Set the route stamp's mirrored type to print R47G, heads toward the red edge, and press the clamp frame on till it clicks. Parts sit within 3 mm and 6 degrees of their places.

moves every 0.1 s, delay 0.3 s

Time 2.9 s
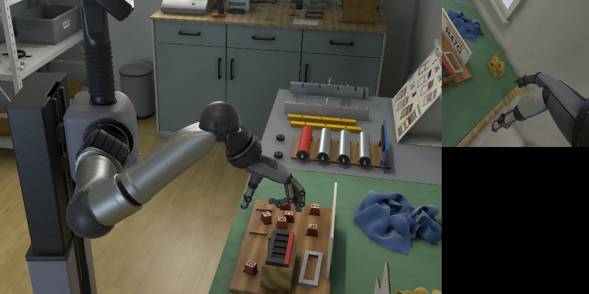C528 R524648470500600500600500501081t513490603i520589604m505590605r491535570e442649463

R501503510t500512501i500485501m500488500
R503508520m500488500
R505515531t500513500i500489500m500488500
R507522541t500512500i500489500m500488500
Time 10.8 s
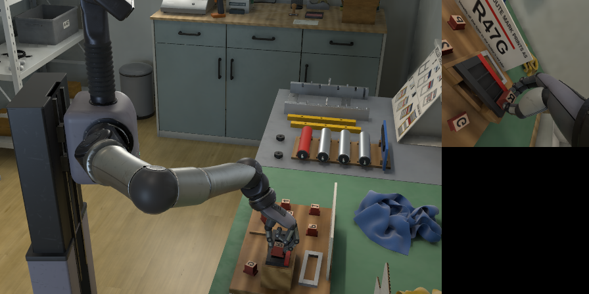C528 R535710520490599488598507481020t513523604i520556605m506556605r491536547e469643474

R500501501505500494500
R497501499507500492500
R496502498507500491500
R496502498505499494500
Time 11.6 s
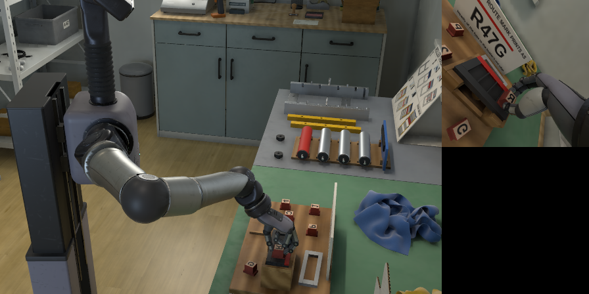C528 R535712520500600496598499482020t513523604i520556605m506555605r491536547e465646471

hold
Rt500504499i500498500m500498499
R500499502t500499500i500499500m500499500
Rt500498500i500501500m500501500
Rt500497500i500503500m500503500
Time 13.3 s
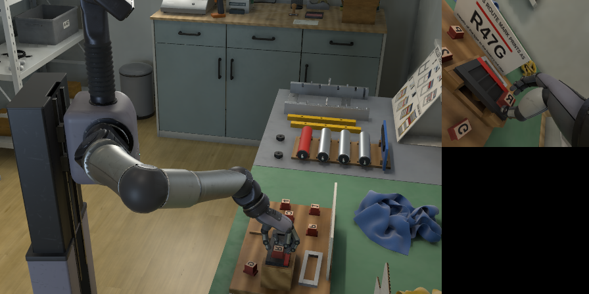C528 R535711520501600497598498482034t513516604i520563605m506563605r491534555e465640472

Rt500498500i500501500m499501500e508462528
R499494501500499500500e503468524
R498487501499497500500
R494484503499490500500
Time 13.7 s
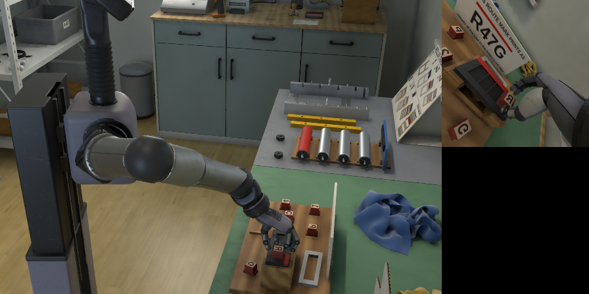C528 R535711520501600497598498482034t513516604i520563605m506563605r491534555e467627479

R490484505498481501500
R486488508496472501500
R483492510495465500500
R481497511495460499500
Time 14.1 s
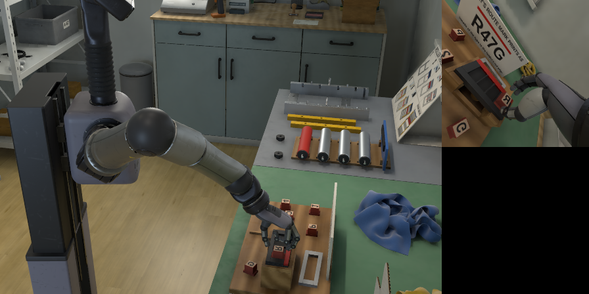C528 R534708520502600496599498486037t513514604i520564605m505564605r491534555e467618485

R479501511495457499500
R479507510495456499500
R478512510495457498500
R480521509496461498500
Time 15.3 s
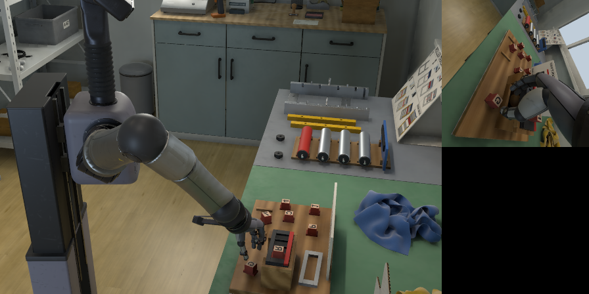C528 R519721527514599491554500584037t513514604i520564605m505564605r491534555e464621481

hold
R500500501
hold
R500501501
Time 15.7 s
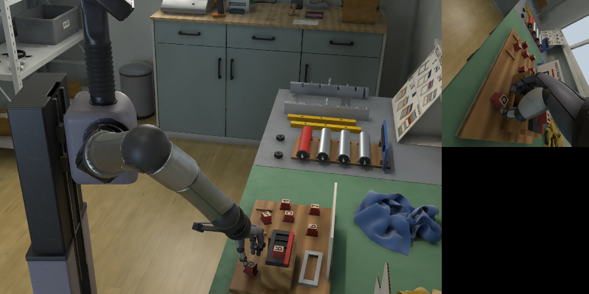C528 R519724528515598490554500584037t513514604i520564605m505564605r491534555e466624480

R499504501
R499507500t500501500m500499500
R499510500t500506500i499498500m500497500r500500499
R500512500t500505500i500495500m500495500r500500501
R500511501i500498500m500498500r501500500
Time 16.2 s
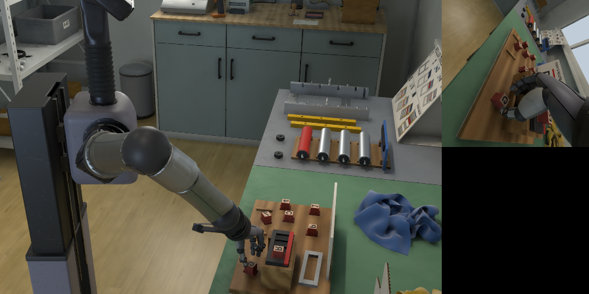C528 R519725528515598490554500584037t513514604i520564605m505564605r491534555e466625479

R500509501t500499500r500500501
Rt500503500i500496500m500495500
hold
R499500501
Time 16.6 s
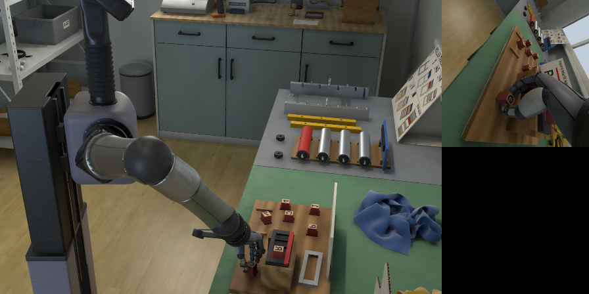C528 R519730527514598490554500584029t513519604i520561605m505560605r492534556e467630477

Rt499504500i500495500m500496500
hold
Rt500503500
Ri500500499m500498499r500500499
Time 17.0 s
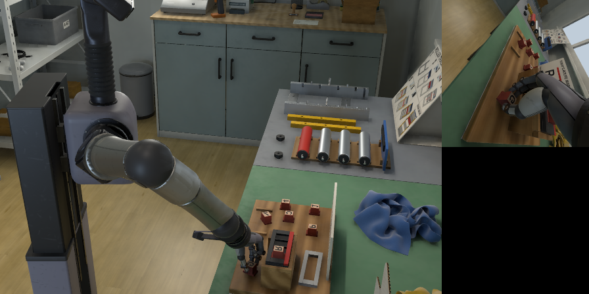C528 R519730527515598490554500584021t513522604i520556605m505555605r492534556e467631477

Rt501507498i499498499m500497498r500500497
Rt501508498m500496498
R500499501t501509498i499496500m500495499
R500497501r500500498
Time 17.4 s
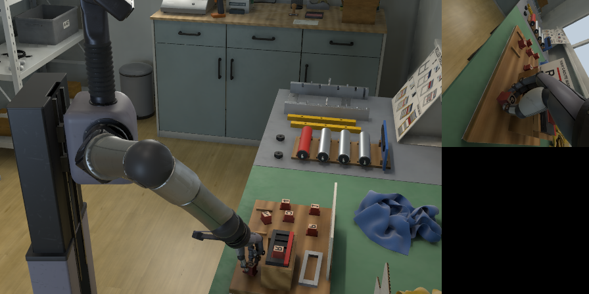C528 R519730527515598490554500584019t513522604i520555605m505554605r492534555e467631477

R500492501t500507498i500495499r500500498
R500486501m500495498r500500498
R500477501500501500500r500500498
R501464502500505500500
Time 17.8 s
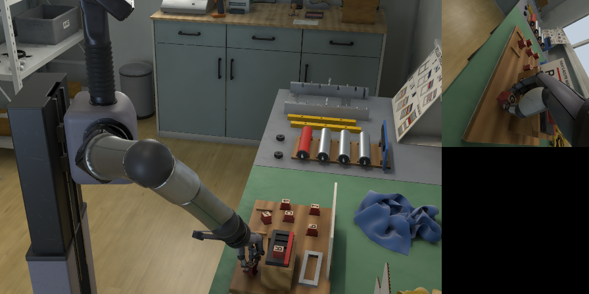C528 R519730527515598490554500584018t513523604i520554606m505554606r492534552e467630477

R503454504500513500500t501509498i499497499m500496498r500500498
R507451506499526500500e481463516
R510455507498538500500
R512465508497545501500i500495499m500498500r500501498
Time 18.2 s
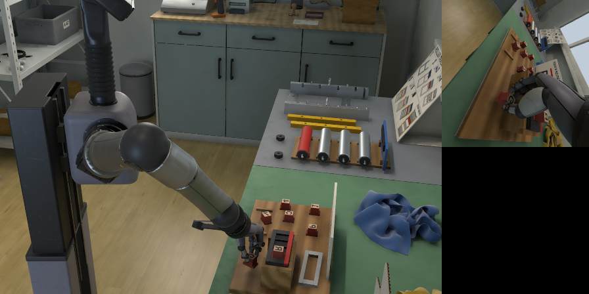C528 R519721528514598490557500583018t513523604i520553605m505553605r492534550e465623480

R512475508497548501500
R513483509498548501500
R513488509498547501500
R513491508498547502500m500497499r500501499
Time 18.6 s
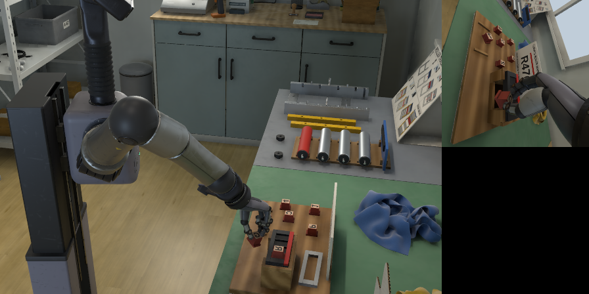C528 R522707529508598483586502550017t513524604i520554605m505552605r492534548e460612485

R513494508498547502500e530493541
R513496508499547502500
R513498508499548502500
R513499508499549502500
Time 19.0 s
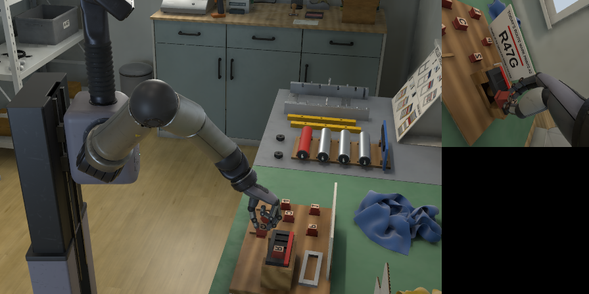C528 R527703532495598480600505496017t513524604i521554606m505552605r492535547e468608496

R513500509500550503500
R513502509500549503500
R512503508501548503500
R512504506501547502500
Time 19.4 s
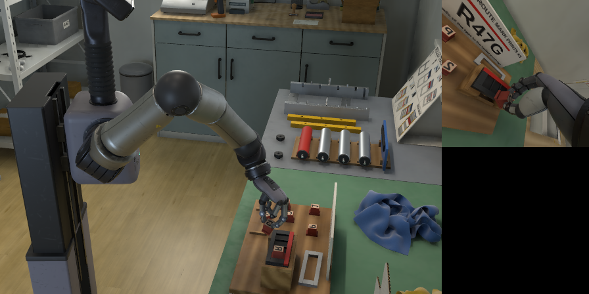C528 R532702534480597487576507435016t513524604i521554606m505552605r492536547e481610513

R511505506501545502500
R510507506501542501500
R508508505501538501500
R507508504501532501500
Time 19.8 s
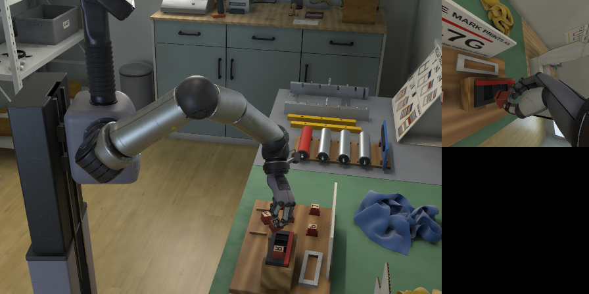C528 R535703537475597500535509407016t513524604i521554606m505552605r492536547e487615519

R505508503501525501500
R504509502501518500500
R502509502500512500500
hold
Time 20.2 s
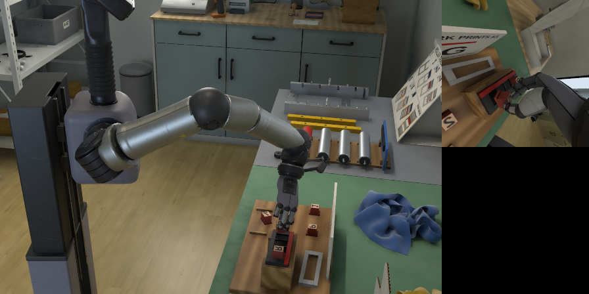C528 R539706539476596513492511401017t513524604i521554606m505552605r492536547e494623523

R499503501
hold
hold
hold
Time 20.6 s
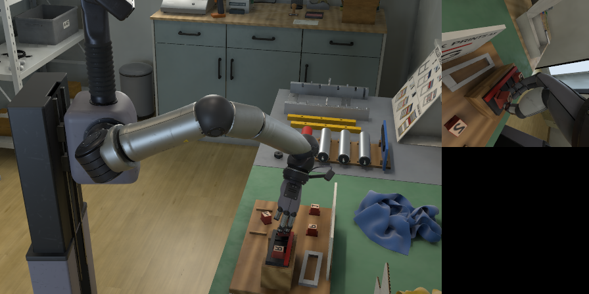C528 R540709539477596516478511403017t513524604i521554606m505552605r492536547e496627524

R499499501497499501500t502508498i498494498
R499499501495499503500
R499499501492499505500
R499500500491500506500
R498501500491500506500
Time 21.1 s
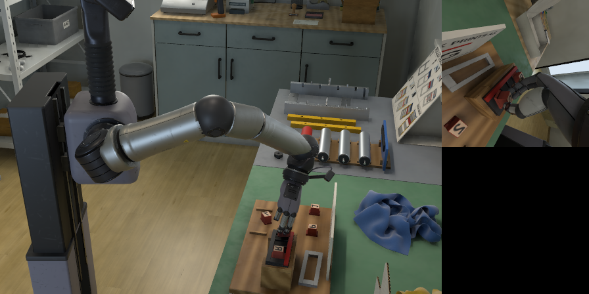C528 R539709539477596514479509403016t513524604i520554605m505552605r492536547e496628526

R498501500492500506500
R498501501494500505500
R498500501496500504500
R499501501495501505500
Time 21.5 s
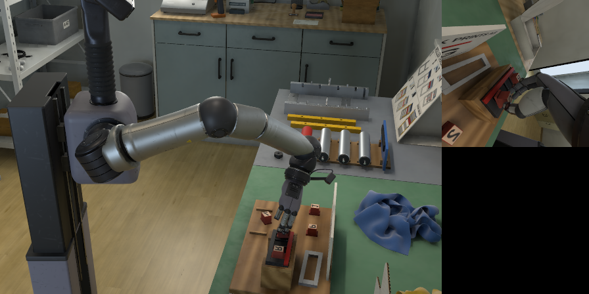C528 R539709539471595506479500402016t513524604i520554605m505552605r492536547e498631529

R500501502494501505500
R501502503493500505500
R501502503494500505500
R501502503495500504500
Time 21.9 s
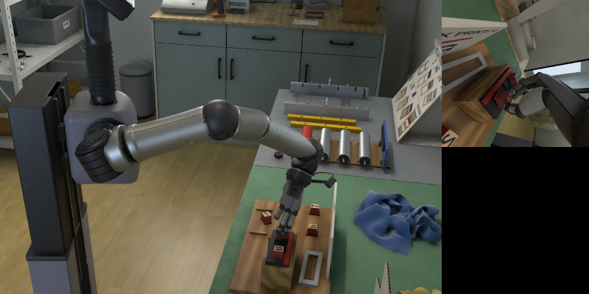C528 R539710539465594500479492403016t513524604i519554605m505552605r492536547e499634533

R501502502
R500502502
hold
hold
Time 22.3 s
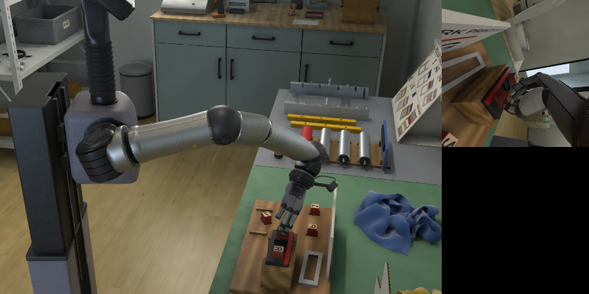C528 R539711539459591493479483404016t513524604i519554605m505552605r492536547e501640538

hold
Rt500504499i500497499m500499499
R499499501t500499500i500499500m500499500
Rt500498500i500501500m500501500
Rt500497500i500503500m500503500
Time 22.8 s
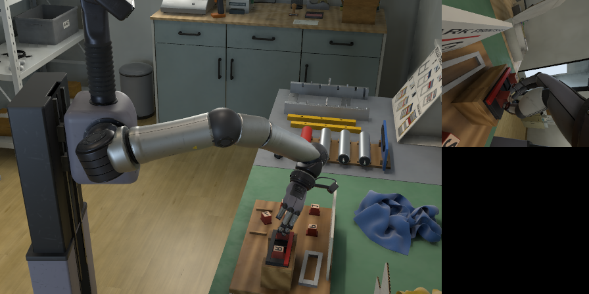C528 R539711539459591493479483404016t513524604i519554605m505552605r492536547e501641538

Rt500496500i500504500m500505500
R500498501t500494500i500506500m500509500r500499502
R500496500t500496500r500499504
R499493501r500500505
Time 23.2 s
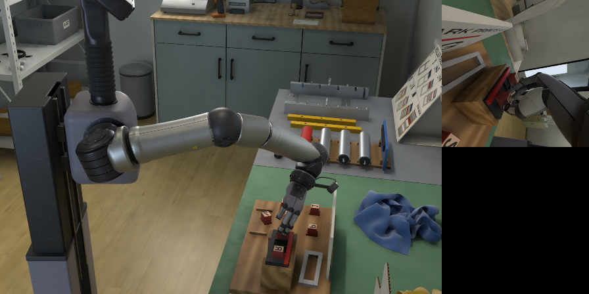C528 R539711539459591493479483404020t513522604i520556605m505553605r492536547e501641538

R498488503500499499500t500496500i500504500m500505500r500499505
R497484507500498498500r500499505
R496484519501493495500i500503500
R493488533502487491500e490474513
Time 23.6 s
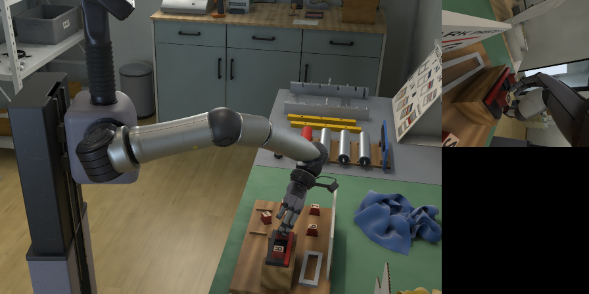C528 R540710540459591493479483404032t513517604i520562605m505561605r492535551e501640538

R490498548504481487500r500500501e487472520
R487508558506478485500e487476525
R486518563508476484500
R487524562508476485500
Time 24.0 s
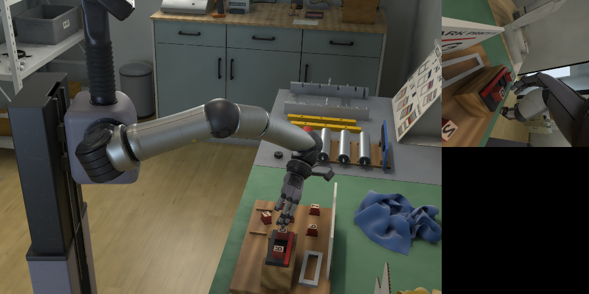C528 R539706545464593491485485402038t513514604i520565606m505565605r492534555e499634540

R488527556509478486500
R489527549508480489500e498507516
R491525539508484491500e501510510
R493523530506488493500e504514505
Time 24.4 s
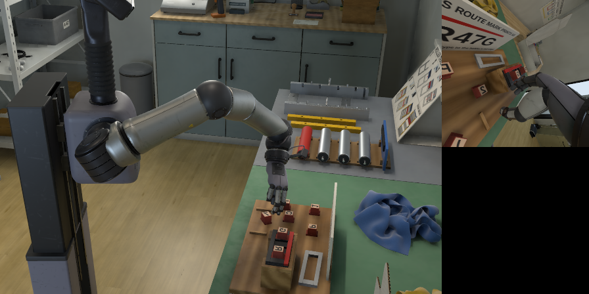C528 R536711565484598491510492401039t513514604i520565606m505565605r492534555e495628549

R495519520505492495500e504512503
R497515513503495497500e505513501
R498509506
hold
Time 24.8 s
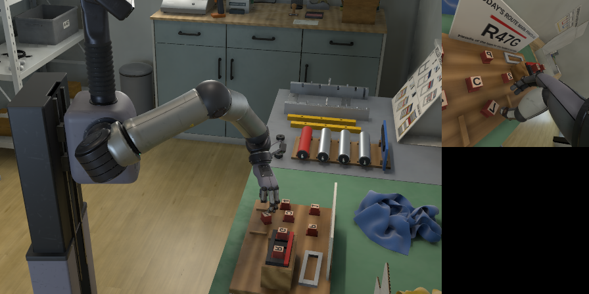C528 R533720580497600497530498405039t513514604i520565606m505565605r492534555e494631553

hold
hold
R500503500
R501507500i500499500
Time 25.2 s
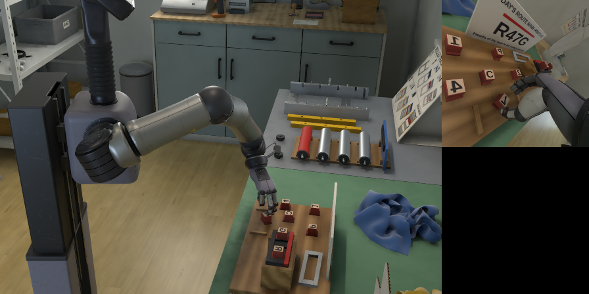C528 R532724583500600500534500406039t513514604i520565606m505565605r492534555e496634554

R501511500500499500500t500505500i500497500m500498500
R500513500t500503500i500496500m500497500e504512499
R500512500t500501500i500499500m500499500e504511497
R499509500t500505500i500497500m500497500r500500499
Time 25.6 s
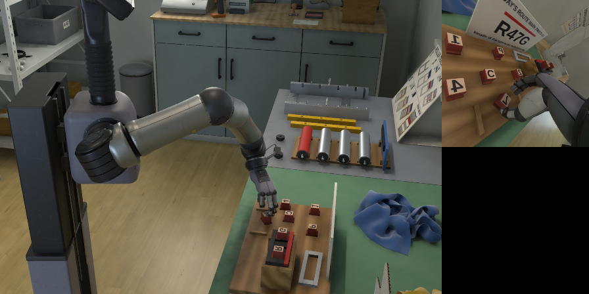C528 R533726583500600500534500406038t513514604i520565606m505565605r492534555e496635554

R499505500t500502500i500496500m500497500r500500501
Rt500504500i500494500m500495500
R499501501t500503500i500494500m500495500r500500501
Rm500495500
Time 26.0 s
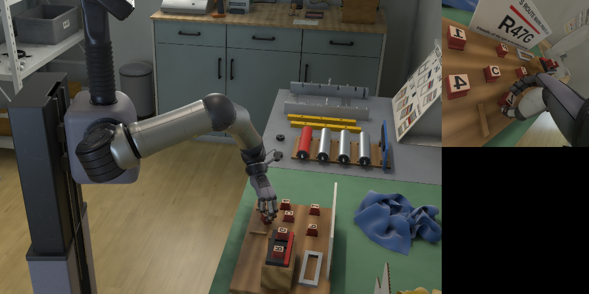C528 R533730583500600500535500406031t513518604i520561606m505562605r492534555e497638554

Rt500503500m500496500
Rt500504500
Rt500503499i500497499m500499499r500500499
Rt500507499i499495499m500497499r500500497
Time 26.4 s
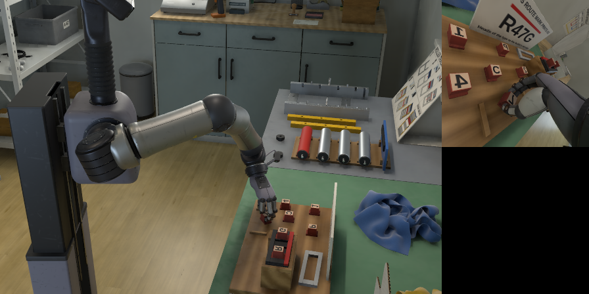C528 R533730583500600500535500406022t513521604i520555606m505556605r492534556e497639554

Rt500507498
R499499500t500508498i499495499m500496499
R499497500t501509498i500494499m500496499r500500498
R499493499500501500500r500500498
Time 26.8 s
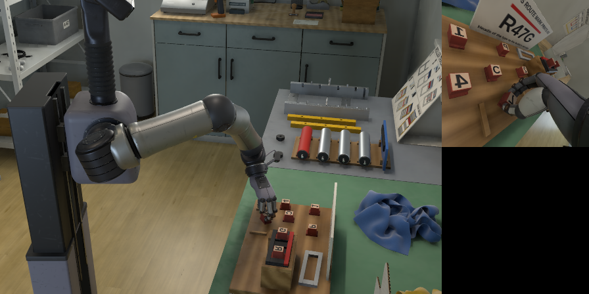C528 R533730583500600500535500406021t513522604i520554606m505555605r492534554e497639554

R500487498500503500500r500500498
R500480494500507500500r500500498
R501473487500516501500
R502467478501526502500r500500498
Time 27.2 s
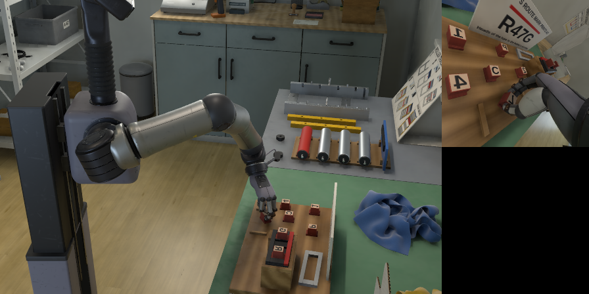C528 R533728583500600500534500406020t513522604i520554606m506555605r492534551e497638553

R503465470501536502500
R503466464502543502500r500501498
R503469461502547502500
R503472460502549502500
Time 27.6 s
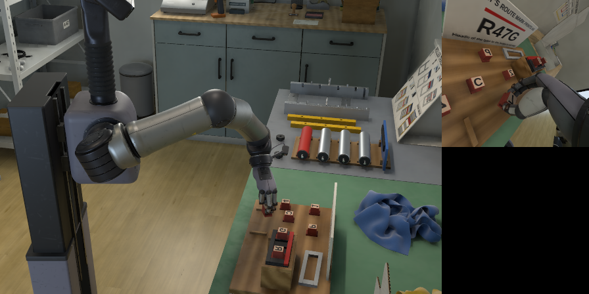C528 R533720578499600501514501401020t513522604i520554606m506555605r492534550e497634550

R503475459503549502500
R503478459503550502500t502509498r500501499
R503480459503549501500
R503482460503549501500e496496463
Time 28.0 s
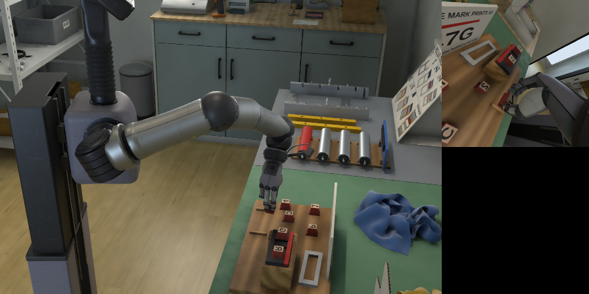C528 R535709565498600505459504409020t513522604i520554606m506555605r492535548e498631539

R502485460503548500500
R502487460503548500500
R501492463503546499500
R501496466502542499500
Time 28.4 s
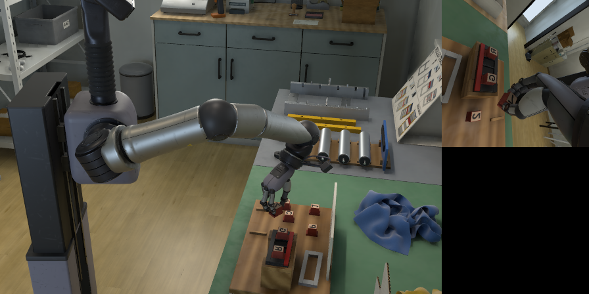C528 R536703551501600509415506447020t513522604i520554606m506555605r492536547e497630526

R501501472502535499500e490507463
R501506478501528499500e491512466
R500511485501520499500e494515473
R500512491500512499500e497513483
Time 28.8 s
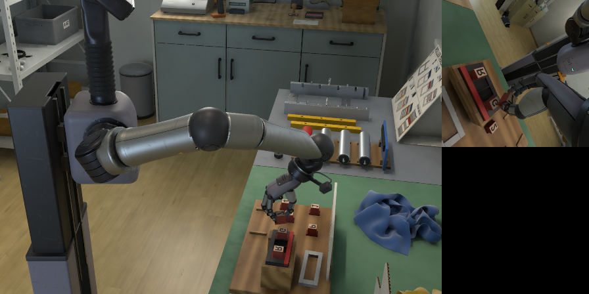C528 R537701537508599510400508503020t513522604i520554606m506555605r492536547e493630509

R500509496500506500500
hold
hold
R499500501
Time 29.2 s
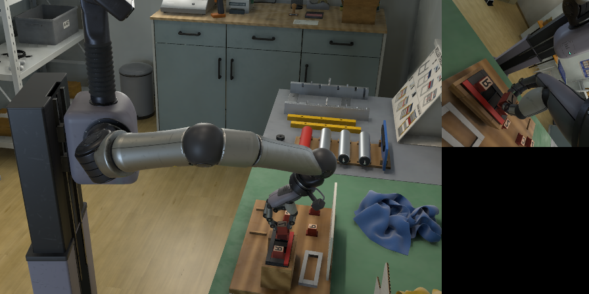C528 R537704532511599509403509521020t513522604i520554606m506555605r492536547e492634502

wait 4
R499499502
hold
hold
R498499502500502501500
R497500502499503502500
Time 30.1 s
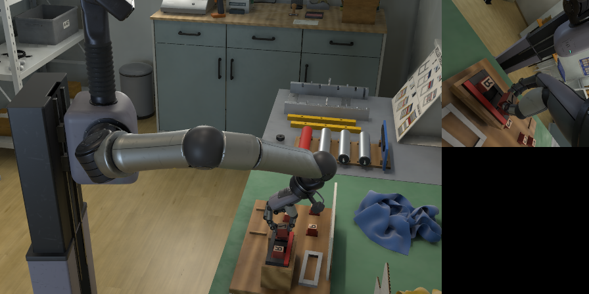C528 R537705532511599509403508522020t513522604i520554606m506555605r492536547e492635502

R497504501
R498509501
R500513502
R501514503
R501512502
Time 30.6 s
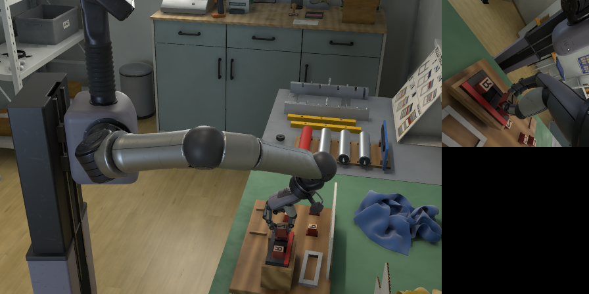C528 R537706532509599508403507524020t513522604i520554606m506555605r492536547e492636502

R500508501
R497504500
R495501499
R496500500497501503500
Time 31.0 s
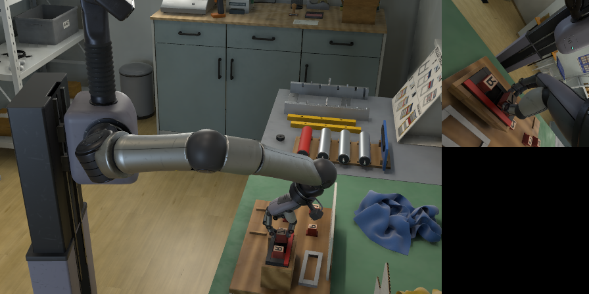C528 R537711533509599508403507524020t513522604i520554606m506555605r492536547e493638503

R499500501495501506500
R501501503493500508500
R502502504493500508500
R502502504494500506500
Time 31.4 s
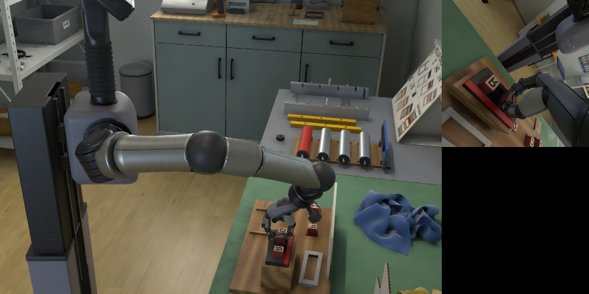C528 R536711532508599507403506525020t513521604i520554606m506555605r492536547e493638502

R501502503
R500501502
hold
hold
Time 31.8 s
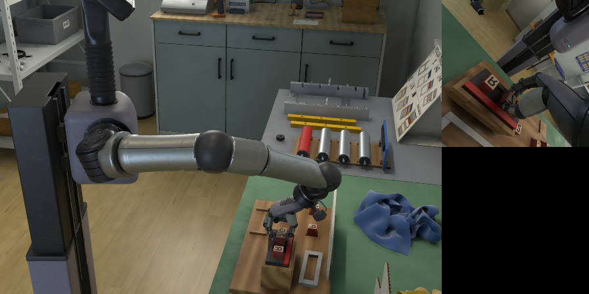C528 R537712533499600500403499525020t513521604i520554606m506555605r492536547e497641508

hold
Rt500504499i499497499m500498499
Rt499500500i500499500m500499500
Rt500498500i500502500m500502500
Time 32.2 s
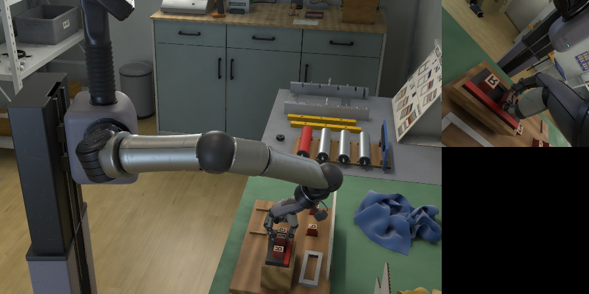C528 R537713533498600498403499525020t514521604i520554606m506555605r492536547e497642510

Rt500497500i500503500m500503500
Rt500497500i500504500m500504500
R499498502t500494500i500509500m500507500r500499502
R499496501t500497500r500499504
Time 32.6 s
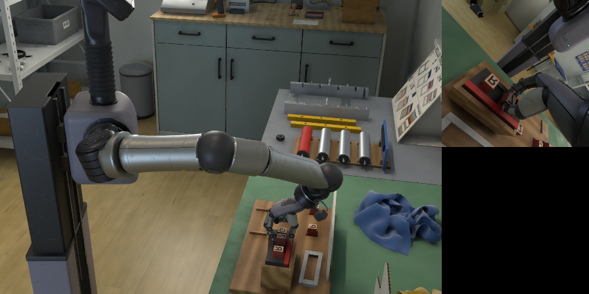C528 R537713533498600498403499525022t513520604i520554606m506555605r492536547e497642510

R499493501t500499500i500504499m500503500r500498505
R499487502500498500500t500498500i500503499m500504500r500499505
R499482505500495500500r500499504
R501481511500486500500r500500503
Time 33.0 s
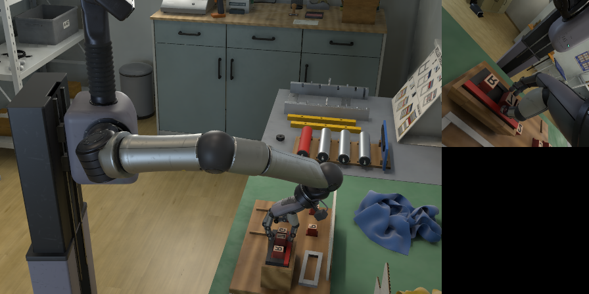C528 R537712533498600498403499525034t513515604i520562606m506562605r492535549e497641510

R502483519500476500500
R503488527500466500500r500500501
R503493532500459500500
R504498535500454500500
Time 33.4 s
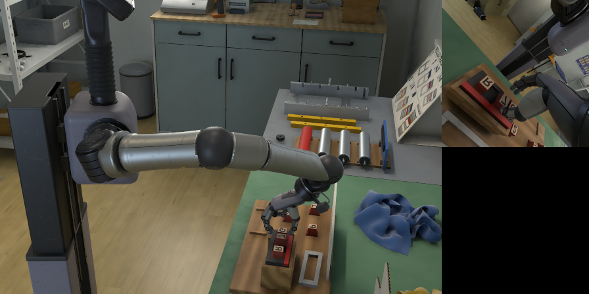C528 R537708534499600498402499519039t513514604i520565605m506565605r492534554e497639511

R504502536500452500500
R504504536500451500500
R504505536500452499500
R504506536501452499500
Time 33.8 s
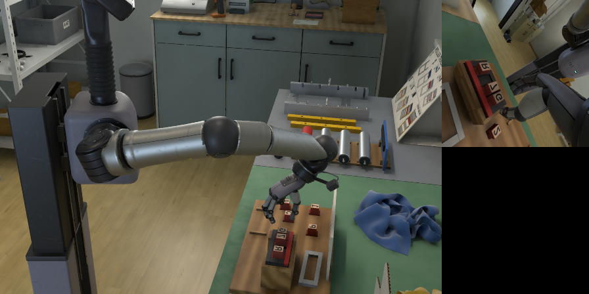C528 R539705544499600498403499474039t513513604i520565605m506566605r492534555e500638522

R504507535501452500500
R504507535500453500500
R504508535500453500500e495492524
R504509535500453500500
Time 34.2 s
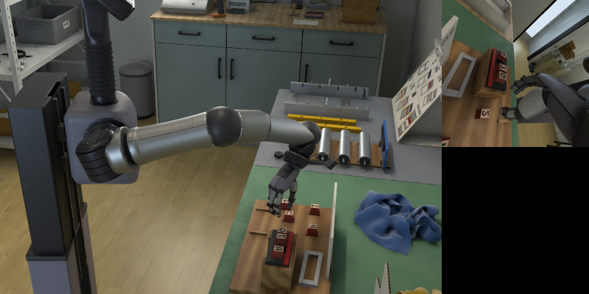C528 R541707558501600499439499421039t513513604i520565605m506566605r492534555e500637536

R504509534500453500500
R504510534501453500500
R504510535501453500500
R504511536501452500500
